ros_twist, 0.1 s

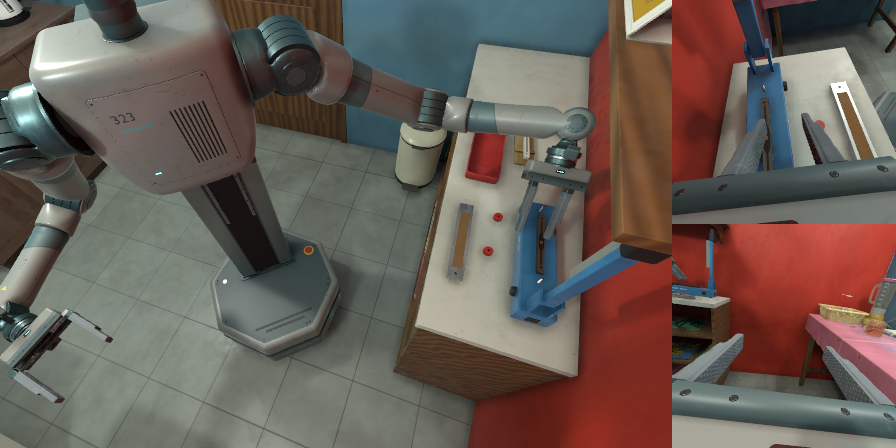R 323 -402 78, 74 67 -7, 67 -74 0, 128. L 436 708 112, 52 -46 -72, -66 -76 1, 56. Base. Camera 667 126 841, -52 15 -84, 37 93 -6

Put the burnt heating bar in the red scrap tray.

right_twist: {linear: {x: 0.000, y: 0.000, z: 0.000}, angular: {x: 0.00, y: 0.00, z: 0.00}}
right_gripper: {position: 0.128}
left_twist: {linear: {x: 0.038, y: 0.049, z: -0.090}, angular: {x: 0.04, y: 0.03, z: 0.00}}
left_gripper: {position: 0.056}
cmd_vel: {linear: {x: 0.000, y: 0.000}, angular: {z: 0.00}}
